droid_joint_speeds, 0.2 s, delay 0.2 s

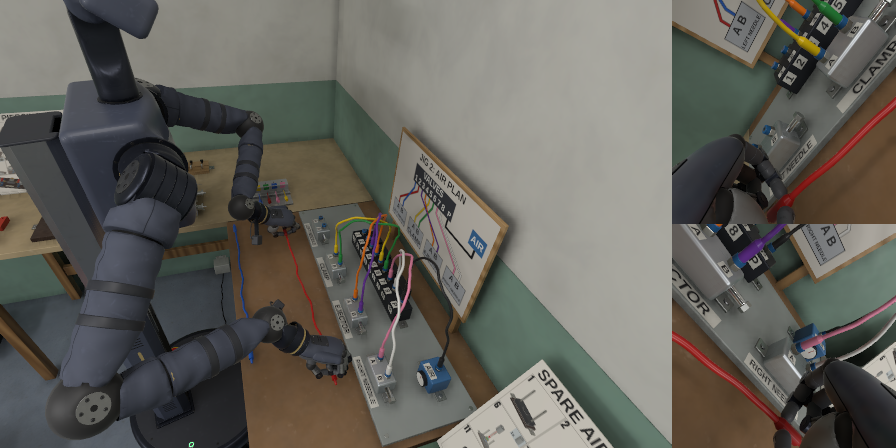R joints -47 43 11 125 -10 -51 46, 314 -456 51, 6 -36 -93, 97 -20 14, 1, tips 18 34 106, 18 57 108, 7 44 67, -10 41 60, -22 40 55. L joints 67 12 -122 116 14 -102 104, 390 45 63, 20 32 -93, -97 18 -14, 1, tips 18 -34 106, 18 -57 108, 6 -44 67, -10 -42 60, -22 -41 54. Torso joints 787. Base. Camera 97 -815 843, 38 68 -63, 89 -46 4

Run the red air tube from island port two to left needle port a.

[0.58, -0.27, -0.43, -0.34, -0.31, -0.04, -0.05, 1.00, 0.000, 0.000, 0.000, 0.000, 0.000, 0.000, 0.000, 0.000, 0.000, 0.000, 0.000, 0.000, 0.000, 0.000, 0.000, 0.02, 0.16, -0.11, -0.31, -0.18, 0.41, 0.02, 1.00, 0.000, 0.000, 0.000, 0.000, 0.000, 0.000, 0.000, 0.000, 0.000, 0.000, 0.000, 0.000, 0.000, 0.000, 0.000, 0.007, 0.000, 0.000, 0.00]
